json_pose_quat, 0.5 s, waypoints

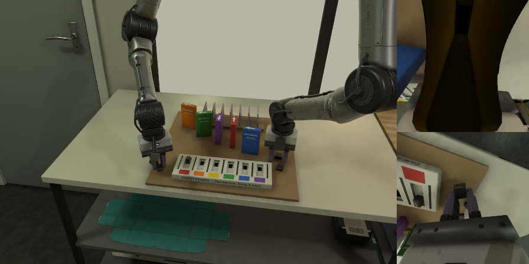R 282 -182 44, -3 4 -100, 80 -60 -4, 19. L 16 109 25, 0 0 -100, -30 95 0, 32. Base. Camera 887 405 692, -69 -49 -54, -57 82 -1
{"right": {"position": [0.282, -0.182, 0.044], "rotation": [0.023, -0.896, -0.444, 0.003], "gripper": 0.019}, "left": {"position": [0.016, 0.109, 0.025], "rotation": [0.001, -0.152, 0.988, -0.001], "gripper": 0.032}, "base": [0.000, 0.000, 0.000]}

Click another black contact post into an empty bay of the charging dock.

{"right": {"position": [0.247, -0.105, 0.073], "rotation": [0.200, -0.708, -0.677, -0.033], "gripper": 0.000}, "left": {"position": [0.022, 0.107, 0.045], "rotation": [0.009, -0.161, 0.987, -0.014]}}
